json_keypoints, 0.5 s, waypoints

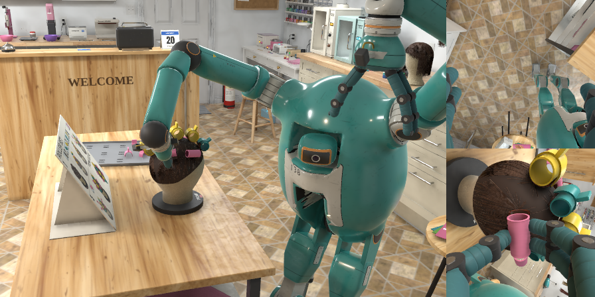R 383 -356 227, -65 -54 -52, -26 -49 83, 16, tips 0 -18 144, 12 15 146, -12 15 146. L 468 315 496, 0 0 -100, 0 -100 0, 126, tips 0 75 145, 12 -74 147, -12 -74 147. Base. Camera 1248 671 722, -69 -64 -34, -68 73 2
{"right": {"points": [462.0, -291.0, 289.6, 388.1, -347.4, 211.5, 378.8, -365.2, 241.6], "thumb": [0.0, -17.9, 144.2], "index": [11.5, 15.4, 146.1], "middle": [-11.5, 15.4, 146.1]}, "left": {"points": [467.9, 314.5, 616.2, 467.9, 241.7, 496.0, 467.7, 387.8, 496.3], "thumb": [0.0, 75.1, 145.5], "index": [11.5, -74.1, 146.5], "middle": [-11.5, -74.1, 146.5]}, "base": [0.0, 0.0, 0.000]}

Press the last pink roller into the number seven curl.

{"right": {"points": [442.7, -306.6, 273.8, 367.3, -366.7, 201.5, 361.8, -377.5, 219.4], "thumb": [0.0, 9.4, 131.0], "index": [11.5, -8.9, 134.7], "middle": [-11.5, -8.8, 134.6]}, "left": {"points": [467.7, 314.6, 616.4, 467.7, 241.6, 496.4, 467.6, 387.7, 496.3]}, "base": [-0.1, -0.1, 0.000]}
